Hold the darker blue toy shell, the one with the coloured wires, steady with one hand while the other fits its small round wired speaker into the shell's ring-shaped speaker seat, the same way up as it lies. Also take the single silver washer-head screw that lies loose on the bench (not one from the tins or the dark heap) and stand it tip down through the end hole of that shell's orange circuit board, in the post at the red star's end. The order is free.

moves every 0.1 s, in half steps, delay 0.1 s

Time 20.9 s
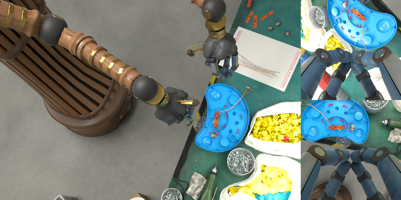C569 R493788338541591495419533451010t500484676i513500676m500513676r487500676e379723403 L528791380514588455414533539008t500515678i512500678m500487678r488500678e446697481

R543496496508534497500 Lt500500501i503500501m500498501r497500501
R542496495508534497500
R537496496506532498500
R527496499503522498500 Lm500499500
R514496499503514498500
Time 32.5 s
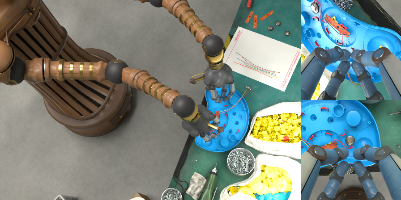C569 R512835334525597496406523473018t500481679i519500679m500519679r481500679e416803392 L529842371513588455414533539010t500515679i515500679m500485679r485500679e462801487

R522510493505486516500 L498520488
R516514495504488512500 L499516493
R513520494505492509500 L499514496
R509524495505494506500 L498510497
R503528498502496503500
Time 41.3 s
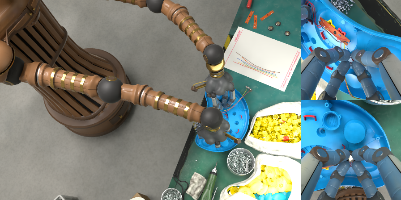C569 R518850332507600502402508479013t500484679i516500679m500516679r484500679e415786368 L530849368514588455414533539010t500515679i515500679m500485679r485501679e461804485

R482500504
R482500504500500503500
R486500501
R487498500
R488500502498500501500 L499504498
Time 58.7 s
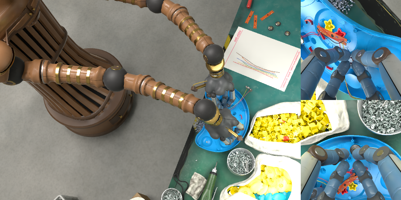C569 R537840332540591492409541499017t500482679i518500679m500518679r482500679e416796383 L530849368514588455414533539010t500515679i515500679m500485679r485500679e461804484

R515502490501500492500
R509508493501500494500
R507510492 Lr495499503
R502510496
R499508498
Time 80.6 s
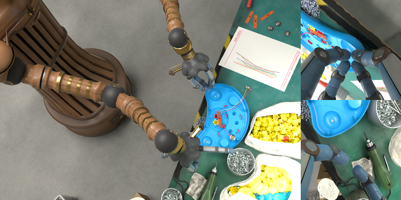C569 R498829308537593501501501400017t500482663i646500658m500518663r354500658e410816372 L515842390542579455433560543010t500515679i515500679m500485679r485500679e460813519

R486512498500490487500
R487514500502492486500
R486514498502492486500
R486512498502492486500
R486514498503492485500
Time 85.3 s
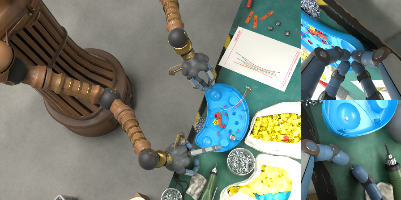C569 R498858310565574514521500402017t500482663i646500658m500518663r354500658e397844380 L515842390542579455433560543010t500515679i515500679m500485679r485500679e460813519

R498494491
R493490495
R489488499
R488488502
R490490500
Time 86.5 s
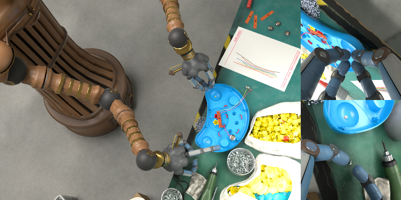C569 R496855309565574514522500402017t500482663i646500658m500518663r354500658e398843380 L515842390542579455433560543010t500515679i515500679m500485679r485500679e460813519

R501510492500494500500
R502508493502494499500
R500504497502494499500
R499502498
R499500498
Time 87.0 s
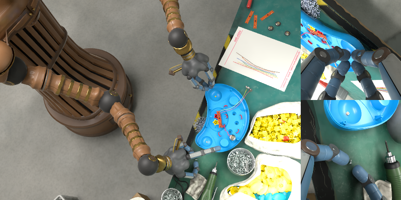C569 R497858307564574519527501404017t500482663i646500658m500518663r354500658e398842376 L515842390542579455433560543010t500515679i515500679m500485679r485500679e460813519

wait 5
R498500501
hold
hold
R499498498
hold
hold
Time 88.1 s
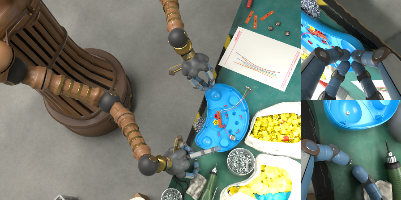C569 R497858307565574518527501404017t500482663i646500658m500518663r354500658e398842376 L515842390542579455433560543010t500515679i515500679m500485679r485500679e460813519

Rt500503500m500497500
Rt500505500m500495500
Rt500505500
Rt500505500m500495500
Rt500505500m500495500
Rt500505500m500495500
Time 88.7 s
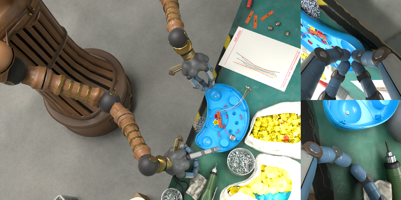C569 R497858307565574518527501404006t500488663i646500658m500513663r354500658e398842376 L515842390542579455433560543010t500515679i515500679m500485679r485500679e460813519

Rt500505500m500495500
Rt500501499m500498499
R498500501t500502496i495500504m500495495r504500503
Rt500503496i493500506r507500506
Rt500504497i492500506m499493495r508500506
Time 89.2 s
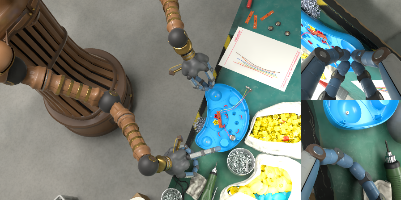C569 R497858307565574518527501404000t500491662i643500660m500510663r357500660e398842376 L515842390542579455433560543010t500515679i515500679m500485679r485500679e460813519

Ri492500506r508500506
R497496500i492500506r508500506
R497492500i492500505r508500505
R497486500t500503499i492500505r508500505
R497484500i492500505m500493495r508500505
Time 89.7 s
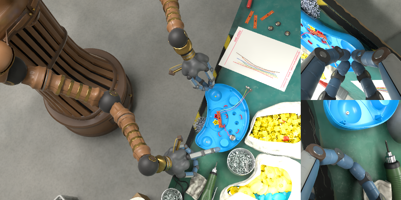C569 R497858307565574518527501404000t500492662i632500668m500510664r368500668e398842376 L515842390542579455433560543010t500515679i515500679m500485679r485500679e460813519

R494482499i493500504r507500504
R493480501
R493482501
R493486501
R494490499
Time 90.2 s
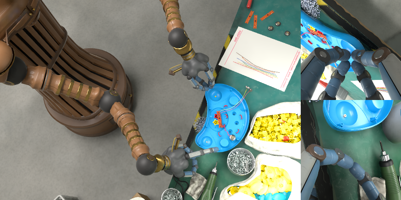C569 R496853307565574518527500404000t500492663i623500673m500510664r377500673e399841376 L515842390542579455433560543010t500515679i515500679m500485679r485500679e460813519

Rt500501499i501500499m501494495r499500499
Ri504500498m501494496r496500498
Ri506500497r494500497
R496498501i506500497m500495496r494500497
R493488501
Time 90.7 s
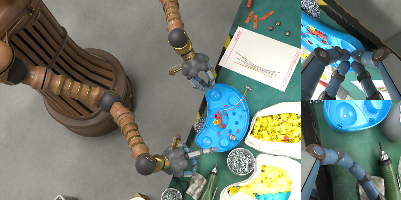C569 R496852307565574518527501404000t500491663i626500672m500509663r374500672e399840376 L515842390542579455433560543010t500515679i515500679m500485679r485500679e460813519

R490474500i503500498r497500498
R488458502498500501500
R485452504498502504500
R491448507499508508500
R497450512498514514500
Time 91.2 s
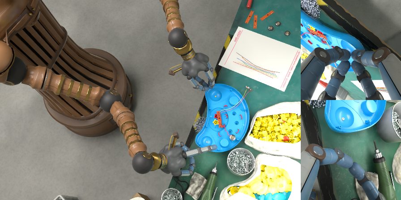C569 R493845308564575517526500403000t500491663i631500669m500509663r369500669e400838376 L515842390542579455433560543010t500515679i515500679m500485679r485500679e460813519

R505456519499518521500 L498498501
R512462521497520525500t500503498m500496497
R515464522496522527500i499500501r501500501
R513466523496524527500i497500502r503500502
R515470529497522522500t500504497i495500503m500495496r505500503
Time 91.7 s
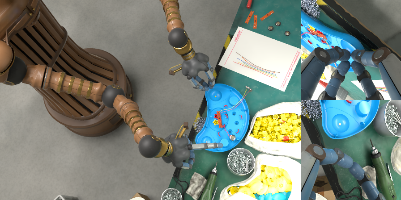C569 R495834312550587506509502400000t500491663i631500669m500509663r369500669e406828378 L515842390542579455433560543010t500515679i515500679m500485679r485500679e460813519

R520478538497520518500i495500503
R526488548498518514500i495500503r505500503
R532496556500518510500i495500503r505500503
R534502562501518507500
R534506565501516504500
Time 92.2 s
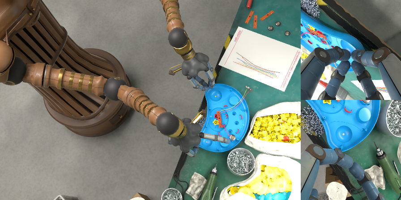C569 R501830323535594496489500401000t500492663i624500673m500509663r376500673e410819384 L515842390542579455433560543010t500515679i515500679m500485679r485500679e460813519

R535504567501516504500
R537504565501516504500
R537504565501516504500
R535506564501516504500
R533510563501514504500
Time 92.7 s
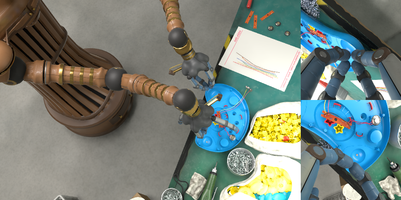C569 R513832343528596492471500404000t500492663i622500674m500509663r378500674e413813395 L515842390542579455433560543010t500515679i515500679m500485679r485500679e460813519

R529516559501514504500
R523526548501510502500
R516536536500506500500
R510542525
R505536516e496510511
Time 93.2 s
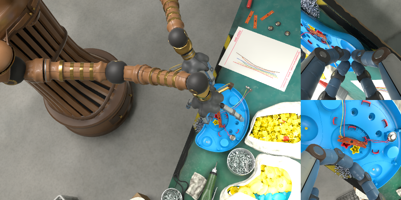C569 R520840357523597489462499408000t500492663i622500674m500509663r378500674e413812400 L515842390542579455433560543010t500515679i515500679m500485679r485500679e460813519

R502526509t500503498r501500500
R501516507t500502498i503500498m501496497r498500498
Ri505500497r494500497
Ri506500496r493500496
Ri505500497m500496497r494500497
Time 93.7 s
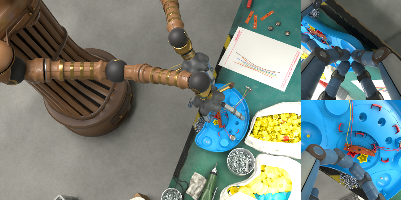C569 R521845359524597489462499408000t500492663i625500673m500509663r376500673e413814402 L515842390542579455433560543010t500515679i515500679m500485679r485500679e460813519

Rt500502499i504500497
R497500500
R500504503i502500499r499500499
R505510506
R509514508
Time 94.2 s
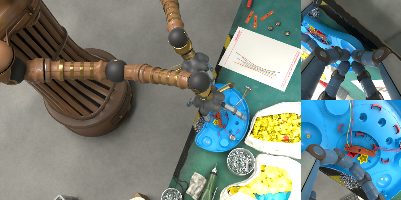C569 R521846359524597489462499408000t500492663i631500669m500509663r370500669e413814402 L515842390542579455433560543010t500515679i515500679m500485679r485500679e460813519

R512514508
R511514507
R508514507
R504512505
R501508502
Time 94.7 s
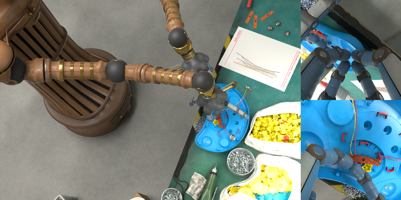C569 R525851362523597489462499408000t500492663i631500669m500509663r369500669e413813401 L515842390542579455433560543010t500515679i515500679m500485679r485500679e460813519

R498506501
R497504500
hold
R496500498
hold
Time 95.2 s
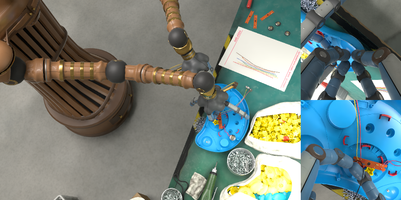C569 R525852362524597489462499408000t500492663i631500669m500509663r369500669e413813401 L515842390542579455433560543010t500515679i515500679m500485679r485500679e460813519

hold
hold
R498498497
R501498494
R499498493
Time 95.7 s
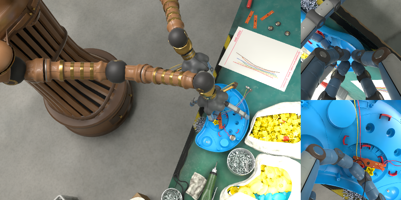C569 R525853362524597489462499408000t500492663i631500669m500509663r369500669e413813401 L515842390542579455433560543010t500515679i515500679m500485679r485500679e460813519

R499496493
R501496492
R499496493
hold
hold
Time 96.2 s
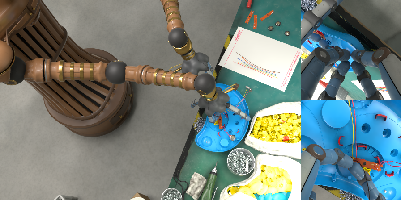C569 R526852360524597489462499408000t500492663i631500669m500509663r369500669e413812399 L515842390542579455433560543010t500515679i515500679m500485679r485500679e460813519

R497498500
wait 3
R499500498
R499502498
R496502498
hold
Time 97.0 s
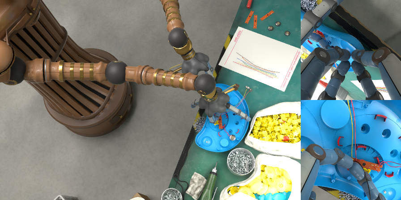C569 R526853360524597489462499408000t500492663i631500669m500509663r369500669e413812399 L515842390542579455433560543010t500515679i515500679m500485679r485500679e460813519

hold
hold
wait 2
R494498499
R492498499
R492498499
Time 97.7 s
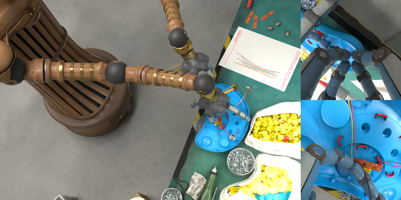C569 R526853360524597489462499408000t500492663i631500669m500509663r369500669e413812399 L515842390542579455433560543010t500515679i515500679m500485679r485500679e460813519

hold
R494498499
R494498499
hold
hold
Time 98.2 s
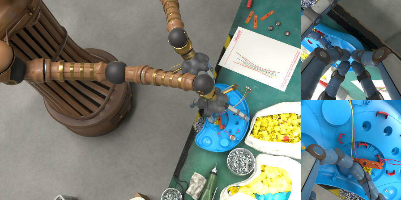C569 R525853360524597489462499408000t500492663i631500669m500509663r369500669e413814400 L515842390542579455433560543010t500515679i515500679m500485679r485500679e460813519

hold
R496498498
hold
hold
R497496500
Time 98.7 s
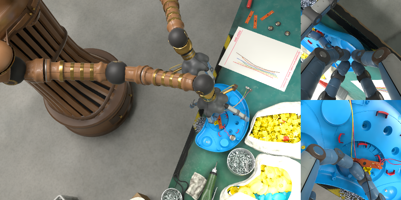C569 R525853360524597489462499408000t500492663i631500669m500509663r369500669e413814400 L515842390542579455433560543010t500515679i515500679m500485679r485500679e460813519

R497494500
R496494501
R495496504
R497498505
R497498505
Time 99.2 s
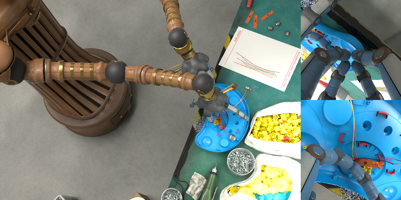C569 R525852360524597489462499408000t500492663i631500669m500509663r369500669e413814400 L515842390542579455433560543010t500515679i515500679m500485679r485500679e460813519

hold
hold
R497498500
hold
hold
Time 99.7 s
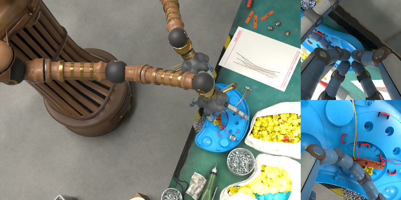C569 R525852361524597489462499408000t500492663i631500669m500509663r369500669e413814401 L515842390542579455433560543010t500515679i515500679m500485679r485500679e460813519

hold
hold
hold
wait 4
R499496498
R500496497
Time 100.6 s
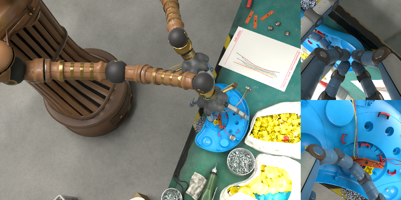C569 R525852361524597489462499408000t500492663i631500669m500509663r369500669e413813401 L515842390542579455433560543010t500515679i515500679m500485679r485500679e460813519

R501498494
hold
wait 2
R497498500
hold
R497500500
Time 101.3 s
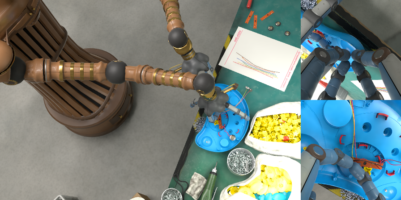C569 R525852360524597489462499408000t500492663i631500669m500509663r369500669e413813400 L515842390542579455433560543010t500515679i515500679m500485679r485500679e460813519

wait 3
R496498498
hold
R494498499
hold
hold
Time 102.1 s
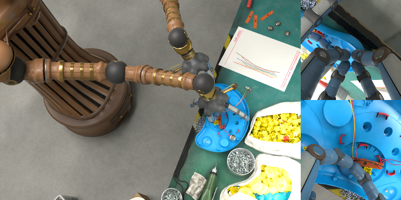C569 R525853360524597489462499408000t500492663i631500669m500509663r369500669e413813400 L515842390542579455433560543010t500515679i515500679m500485679r485500679e460813519

R496500498
hold
hold
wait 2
R497496500
hold
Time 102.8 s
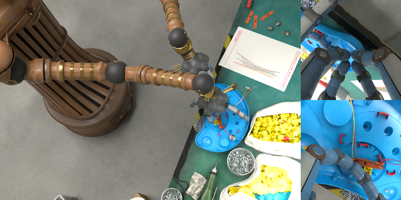C569 R525853360524597489462499408000t500492663i631500669m500509663r369500669e413813400 L515842390542579455433560543010t500515679i515500679m500485679r485500679e460813519

R497496502
hold
R495498504
R495498504
R497498502
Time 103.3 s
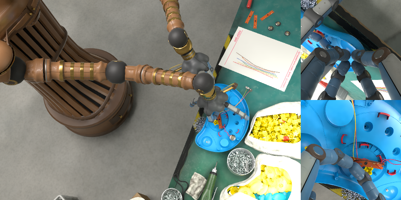C569 R525852361524597489462499408000t500492663i631500669m500509663r369500669e413814401 L515842390542579455433560543010t500515679i515500679m500485679r485500679e460813519

hold
hold
R497500500
hold
R496500498
R496500498
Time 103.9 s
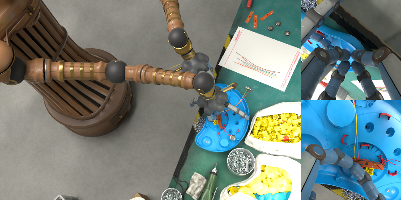C569 R525853361524597489462499408000t500492663i631500669m500509663r369500669e413814401 L515842390542579455433560543010t500515679i515500679m500485679r485500679e460813519

R496502498
hold
R497500500
hold
hold
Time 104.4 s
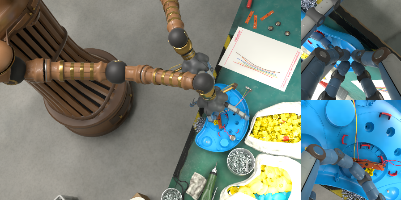C569 R525853361524597489462499408000t500492663i631500669m500509663r369500669e413814401 L515842390542579455433560543010t500515679i515500679m500485679r485500679e460813519

hold
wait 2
R497500500
hold
hold
R499498498
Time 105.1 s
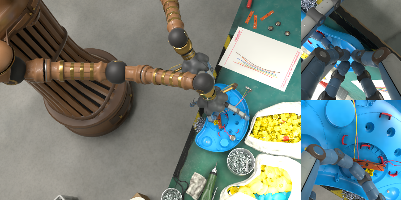C569 R525853361524597489462499408000t500492663i631500669m500509663r369500669e413814401 L515842390542579455433560543010t500515679i515500679m500485679r485500679e460813519

hold
hold
hold
hold
hold
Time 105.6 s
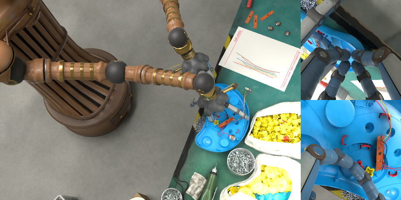C569 R525853361524597489462499408000t500492663i631500669m500509663r369500669e413814401 L515842390542579455433560543010t500515679i515500679m500485679r485500679e460813519

hold
hold
hold
hold
Rt500501499m500498499
Rt500500501m500499500
